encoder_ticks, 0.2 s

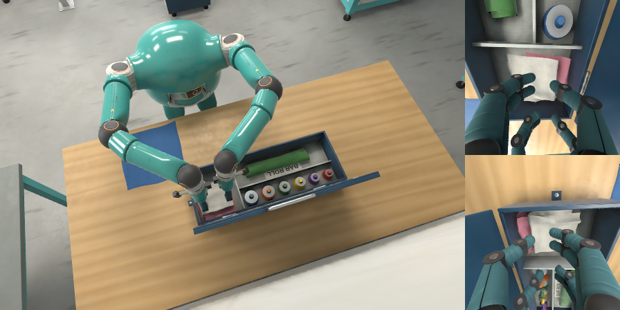R joints 136 41 -90 61 -70 87 48, 632 -50 118, 6 6 -100, -100 0 -6, 22, tips 0 -21 146, 12 19 147, -12 18 147. L joints 138 41 -94 64 -66 84 50, 622 36 118, 6 -6 -100, 100 -1 6, 22, tips 0 20 145, 12 -19 146, -12 -19 147. Torso joints 343. Base. Camera 930 -9 1180, -38 10 -92, 29 96 -2
3591,2518,1024,2747,1255,3043,2597,22,0,-21,146,12,19,147,-12,18,147,3622,2515,977,2780,1293,3007,2615,22,0,20,145,12,-19,146,-12,-19,147,343,0,0,2048

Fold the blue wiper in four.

3606,2540,1032,2781,1267,3062,2615,23,0,-20,145,12,19,147,-12,19,147,3639,2537,984,2814,1305,3026,2632,23,0,21,146,12,-19,146,-12,-20,147,343,0,0,2048
